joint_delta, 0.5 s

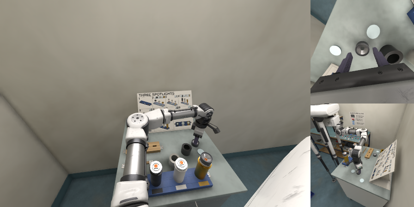R joints 17 95 92 87 -94 -88 45, 517 -499 948, 1 0 -100, -51 86 -1, 62. Torso joints 671. Base. Camera 249 -44 1486, 75 -42 -51, -49 -87 0

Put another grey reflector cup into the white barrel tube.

R501482526500516527499500 B500500500
